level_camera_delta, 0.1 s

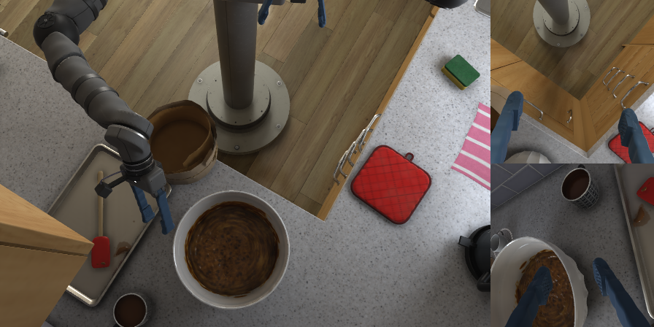R -206 1014 133, 11 78 -61, -78 45 44, 55. L 111 856 579, 0 100 0, 100 0 -5, 124. Camera 2120, 0 97 26, 100 0 0

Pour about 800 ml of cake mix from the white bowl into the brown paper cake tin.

R527510489488471522500 L500500500500500500500
